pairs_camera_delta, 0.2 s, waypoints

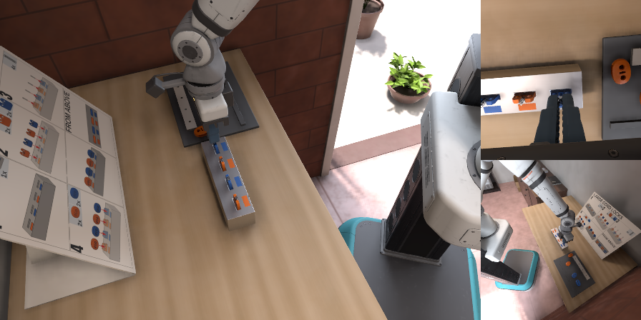R -55 -51 785, 5 63 78, -31 -73 61, 4. Base. Camera 664, -5 -63 -78

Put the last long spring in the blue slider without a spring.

position x=+2 y=+1 z=+3 grip=-4 | base forward=+0 left=+0 turn_left=+0.0
